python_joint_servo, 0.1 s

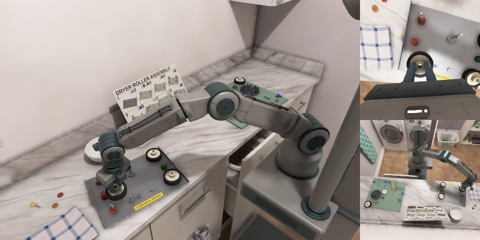R joints -54 56 9 55 -19 63 58, 462 581 112, 21 2 -98, 15 -99 1, 24. Torso joints 605. Base. Camera -138 802 821, 60 -55 -59, -70 -72 -4
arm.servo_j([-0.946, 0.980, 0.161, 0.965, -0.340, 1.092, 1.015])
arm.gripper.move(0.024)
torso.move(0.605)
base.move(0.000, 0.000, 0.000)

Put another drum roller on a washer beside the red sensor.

arm.servo_j([-0.991, 1.075, 0.160, 0.794, -0.343, 1.160, 1.009])
arm.gripper.move(0.000)
